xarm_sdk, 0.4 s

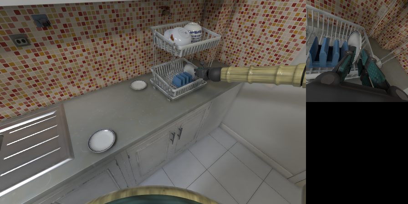R 971 -348 1039, 90 11 -42, 20 -96 18, 17. Base. Camera 134 -3 1495, 74 -1 -67, -2 -100 0
arm.set_servo_cartesian([970.9, -348.0, 1039.4, 156.4, -62.9, 32.9])
arm.set_gripper_position(129)
base.move(0.0, 0.0, 0.0)

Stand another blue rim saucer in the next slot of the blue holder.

arm.set_servo_cartesian([901.4, -336.3, 1065.0, 162.4, -63.1, 24.7])
arm.set_gripper_position(167)
base.move(0.1, 0.0, 0.0)
